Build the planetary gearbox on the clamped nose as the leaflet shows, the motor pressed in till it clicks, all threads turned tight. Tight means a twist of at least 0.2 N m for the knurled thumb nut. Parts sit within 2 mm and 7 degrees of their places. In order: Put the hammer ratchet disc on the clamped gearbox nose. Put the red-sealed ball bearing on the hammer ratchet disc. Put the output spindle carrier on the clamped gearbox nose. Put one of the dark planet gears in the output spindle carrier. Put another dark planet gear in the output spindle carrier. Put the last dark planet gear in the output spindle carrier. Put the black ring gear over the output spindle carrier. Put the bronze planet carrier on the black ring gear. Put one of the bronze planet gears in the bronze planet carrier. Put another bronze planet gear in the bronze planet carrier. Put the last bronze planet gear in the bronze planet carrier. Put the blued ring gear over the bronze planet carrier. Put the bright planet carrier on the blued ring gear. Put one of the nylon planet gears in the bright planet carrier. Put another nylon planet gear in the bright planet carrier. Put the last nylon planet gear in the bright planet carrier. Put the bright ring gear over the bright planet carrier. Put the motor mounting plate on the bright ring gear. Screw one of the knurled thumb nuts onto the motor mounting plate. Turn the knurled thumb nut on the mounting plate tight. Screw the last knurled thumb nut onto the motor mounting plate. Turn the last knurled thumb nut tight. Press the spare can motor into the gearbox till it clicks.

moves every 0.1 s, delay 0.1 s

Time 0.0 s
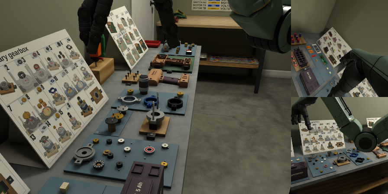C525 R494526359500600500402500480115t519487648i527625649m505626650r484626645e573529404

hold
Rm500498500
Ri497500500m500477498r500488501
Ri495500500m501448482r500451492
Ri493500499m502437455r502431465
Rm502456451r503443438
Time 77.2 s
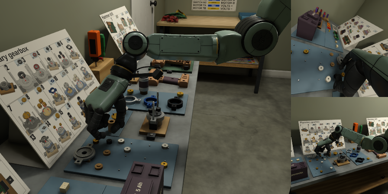C525 R473603407497600496432494427009t522537629i524577631m508552589r487548579e578541440

R500500500
R500502500
R500507500
R500512500
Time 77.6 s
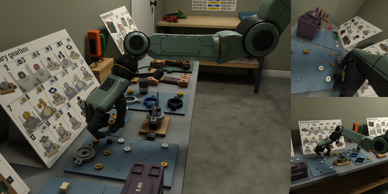C525 R473603407496600496432494427009t522537629i524577631m508552589r487548579e578541440

R499513499
R500510500
R500505500
hold
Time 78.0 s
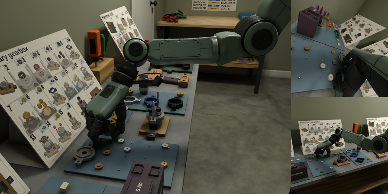C525 R473608407496600496432494427009t522537629i524577631m508552589r487548579e577541440

hold
hold
Rt500502500i500498500
Rt500505500i500495500
Ri500495500
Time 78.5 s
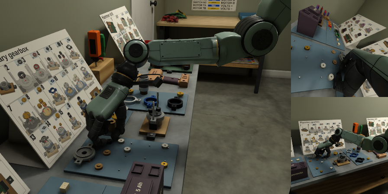C525 R473608407496600496432494427005t522539629i524575631m508552589r487548579e577541440

Ri501495500
Ri501495500
Rt500502500i501495500
Rt500503500i500495500
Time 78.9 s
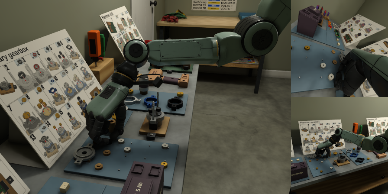C525 R473608407496600496432494427000t522542629i525568631m508552589r487548579e577541440

Rt500500499i500499499
Rt500502498i500497498m500501499r500500499
Rt501504497i501496497m500500496r500500496
R500499500
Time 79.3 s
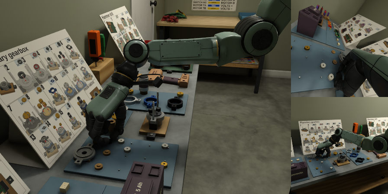C525 R473608407496600496432494427000t522541629i524568631m508552588r487548579e577541440

R500490500t500505498i501495498m500500496r500500496
R500483500m500500496r500500497
R500487500m500500496r500500497
Rm500500496r500501497
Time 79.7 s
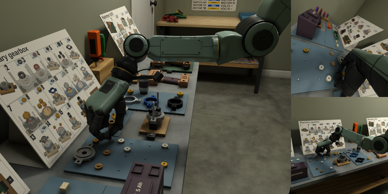C525 R473603407496600496432494427000t522541629i525568631m508552582r487548573e578541440

hold
R500500500i501495497m500500496r500501497
R502497501
R508486505500504500500m500501497r500501497
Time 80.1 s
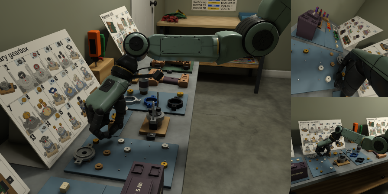C525 R473603407496600496432494427000t522541629i525568631m508552578r487550569e578542440

R516476511500508500500
R523473515500511500500
R527475518500513499500m500501499r500501499
R530476520500514499500
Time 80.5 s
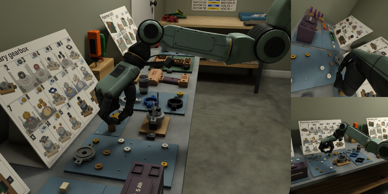C525 R482592413495600496421494439000t522541629i525567631m508554576r487551567e591548441

R533477522500516499500
R535479523500517499500
R535481523501517499500
R535488522501516499500
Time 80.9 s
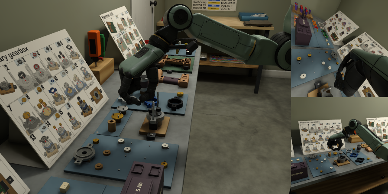C525 R497582423494600497409494460000t522541629i525567631m508554575r487551567e608553442

R533497521500516499500
R524512516500512499500
R510527507
R501531502
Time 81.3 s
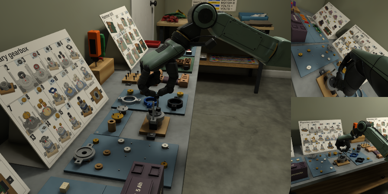C525 R508587429494600498403494476000t522541629i525567631m508554575r487551567e621555442

R499525500
R500514500
R501505500
hold
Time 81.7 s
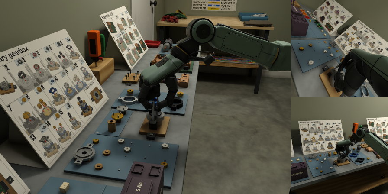C525 R507594430495600498403494475000t522541629i525567631m508554575r487551567e623556442

hold
hold
R500501500
R500503500
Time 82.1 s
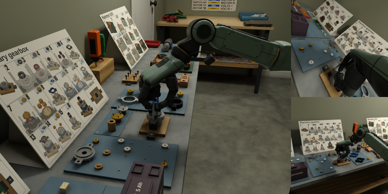C525 R507594430495600498403494476000t522541629i525567631m508554575r487551567e623556442

R500504500
R500504500
hold
hold
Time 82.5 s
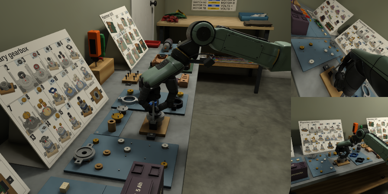C525 R507596430495600498403494475000t522541629i525567631m508554575r487551567e623556442

hold
R500503500
R500505500
R500504500
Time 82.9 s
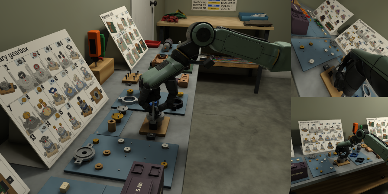C525 R507596430495600498403494476000t522541629i525567631m508554575r487551567e623556442

hold
hold
hold
Rt500503499i500498499
Rt500499500i500499500
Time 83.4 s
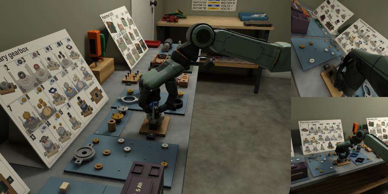C525 R507597430495600498403494476001t522541629i525567631m508554575r487551567e623556442

Ri500501500
Rt500499500
Rt500498500i500503500m500500501r500499501
Rt500497500i499505500m500499506r500498506
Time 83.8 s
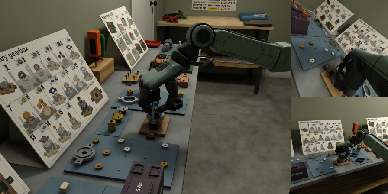C525 R507597430495600498403494476002t522540629i525569631m508554575r487551567e623556442

Rt500499500m500497509
Rm500498509r500499507
Rt500501500m500500507r500499507
Rm499501505
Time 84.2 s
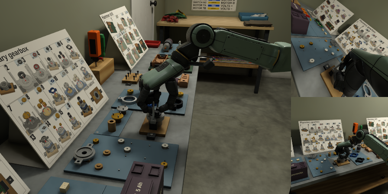C525 R507597430495600498403494476004t522539629i524573631m508552586r487549576e623556442

R500493500r500500503
R500482500
R500472500m500500501r500500501
R500468500
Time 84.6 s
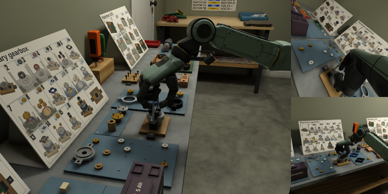C525 R507592430494600498403494476004t522539629i524573631m508552589r487549579e623556442

R500470500
R500474500
R500481500
hold
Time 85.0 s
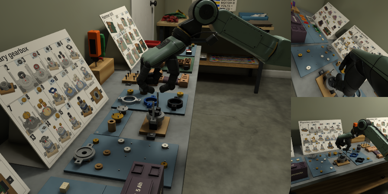C525 R507579430494600498403494476004t522539629i524573631m508552589r487548580e619555442

hold
hold
Rt500499501i500502502m500500501
Rt500492509i498512512m500501511
Rt500476519i499529519m498517541
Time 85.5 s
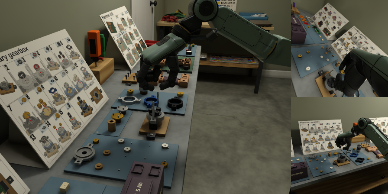C525 R507578430495600498403494476009t522537632i523578637m508552593r487548580e618555442

Rt502458517i503542514m498543554
Rt500462509i505536504m501567543
Rt497474500i507518499m502554518
Rt496489498i505507499m502530502
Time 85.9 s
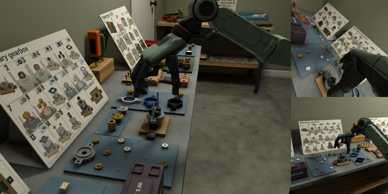C525 R507578430495600498403494476102t523494649i526622650m507607651r487548580e618555442

Rm501510499
hold
R503501508500501499500t500504501i501495501m500497500
R510505522500502499500t500508501i501491501m500492500
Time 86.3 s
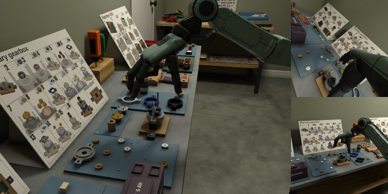C525 R508579431495600498403495476115t520489648i530624649m508624650r487548580e618555442

R517510533501503499500t500510501i500489501m500490500
R520514539501504498500t500510500i500490500m500489500
R521518541500504498500t500510500i500490500m500490500
R521520541500504498500t500510500i500490500m500489500
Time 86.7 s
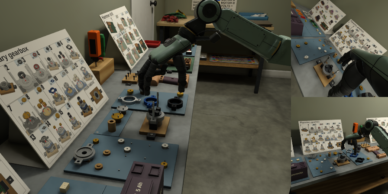C525 R516584447497600498402497481088t520502649i531609650m508610650r487548580e627556443

R520522541501504498500t500510500i500490500m500489500
R519524539502504498500t499500500i500501500m500500499
R516525532501503498500t500504500i500499500m500499500r500500499
R511523522501502499500t500499500m500498500r500500501
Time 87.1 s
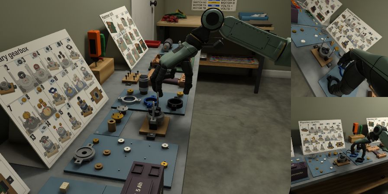C525 R525595463499600499401499486076t519509649i531604650m508604650r487548579e632556441

R506517512t500503500i500496500m500495500r500500501
R503508505501501499500t500503500i500496500m500495500
Rm500497500
Rt500503500r500500499
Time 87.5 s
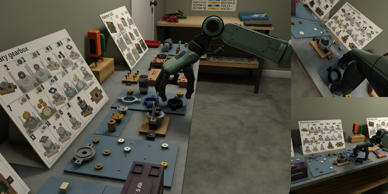C525 R527599467500600499401500488067t520512649i531599650m508598650r487548580e633556441

Rm500498500
R499503500t500500499m501500500
R499509500m500499500
R499513500t500501500m500501500
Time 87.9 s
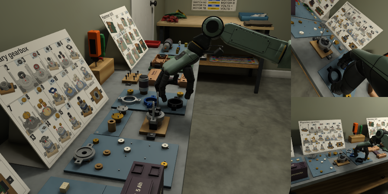C525 R526601467500600500401500488065t520513648i531598650m509597650r487548579e633556441

R500512499
R500508499
hold
hold
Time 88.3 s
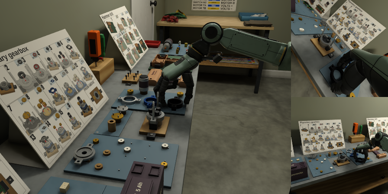C525 R526605467500600500401500488064t520515649i531598650m508598650r487548579e633556441

hold
Rt500503500i500497500m500496500
Rt500505500i500495500m500495500
Ri500495500m500495500
Rt500504500i500495500m500495500
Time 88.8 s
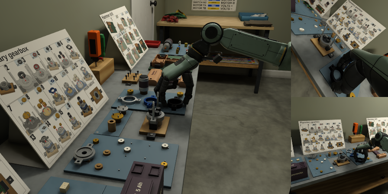C525 R526605467500600500401500488057t520518649i531594650m508594650r487548579e634556441

Rt500504500i500494500m500495500
Rt500499500i500494500m500495500
Ri500494500m500500499
Rt500505499i500498499m500498499
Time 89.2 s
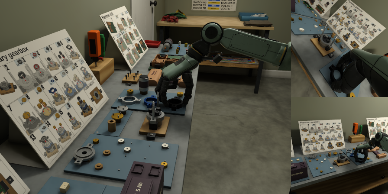C525 R526604467500600500401500488052t520517649i531588651m508589650r487548579e634556441

Rt500513498i500497499m500497499r500500497
Rt501518498i499495499m500493499r500500496
R500496500i499493499
R500489500t501516498i499492499m500491498r500500497
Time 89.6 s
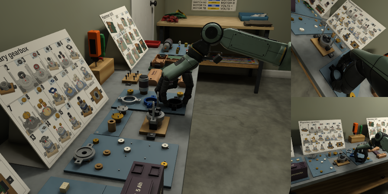C525 R526604467500600500401500488049t520521649i531589650m508590650r487548576e634556441

R500484501r500500497
R500484501r500500497
R500487500r500501497
Rr500501497
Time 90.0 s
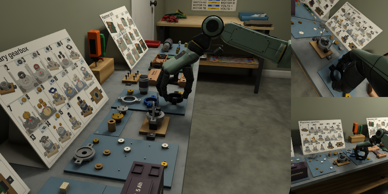C525 R526598467500600500401500488049t520521649i531588650m508589650r487549572e633556441

hold
Rr500501497
hold
R499490497
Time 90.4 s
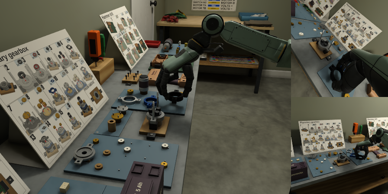C525 R526598467500600500401500488049t520521649i531588650m508589650r487550568e633556441

R496474492r500502499
R491464484
R485464473
R480469464
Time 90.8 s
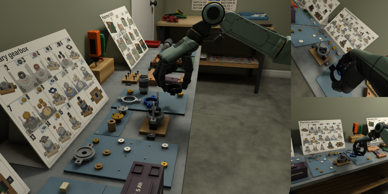C525 R522585460500600500401500488049t520521649i531588650m508589650r487552567e629556443

R477475459
R476482457500501500500
R475489455
R478497460499500500500
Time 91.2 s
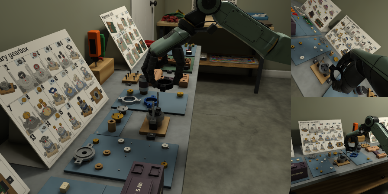C525 R512577441501600501401501489049t520521649i531588650m508589650r487552567e618555443

R484505471
R491508484499500500500
R497505494
Rt502516497
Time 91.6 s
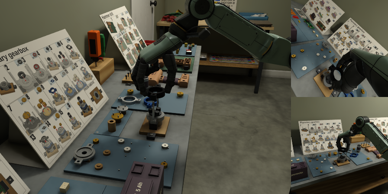C525 R507579432501600500401501489049t520521649i531588650m509589650r487552567e615555442

hold
hold
R500501500
R500502501
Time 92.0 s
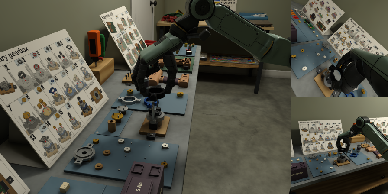C525 R507579432501600500401501489049t520521649i531588650m508589650r487552567e615555442

R500503501
R500503500
R500502500
hold
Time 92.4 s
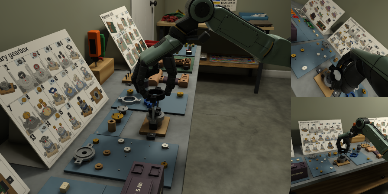C525 R507581433501600500401501489049t520521649i531588650m508589650r487552567e616555442

hold
R500510500
R500520500
R500522500
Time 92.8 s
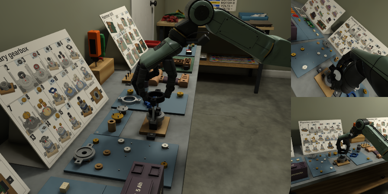C525 R507585433501600500401501489049t520521649i531588650m509589650r487552567e617555442

R500519500
R500514500
R500507500
R500502500
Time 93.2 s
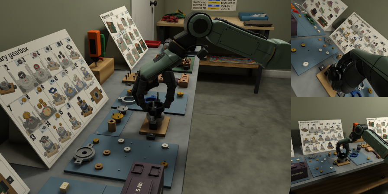C525 R507592433501600500401501489049t520521649i531588650m509589650r487552567e619555442

hold
hold
R500505500
R501510500
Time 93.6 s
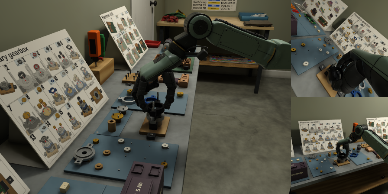C525 R507593433501600500401501489049t520521649i531588650m509589650r487552567e619555442

R501508500
hold
hold
hold
R500500500t501508499i499496499m500495498
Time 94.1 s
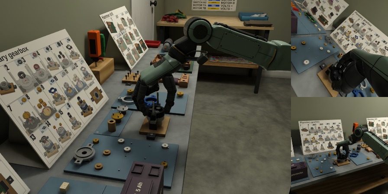C525 R507595433501600500401501489049t520521649i531588650m509589650r487552567e620555442

Rt501500500i500499500m500499500
Rt500499500i500501500m500501500
Ri500501500
Rt499500500i500501500m500501500
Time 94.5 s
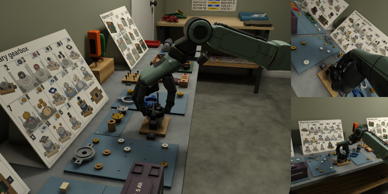C525 R507595433501600500401501489053t520518649i531590650m509591650r487552567e620555442

Rt500499500i500501500m500501500
Rt500496500i500505500m500506500r500500501
Ri500506500r500498505
Rt499498500r500499506
Rt499501500m500501500r500499506
R500493500r500499506
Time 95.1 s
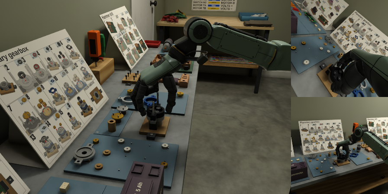C525 R507595433501600500401501489062t520515649i531596650m509596650r487551573e620555442

R500482500r500498505
R500481500r500498504
R500490500
hold
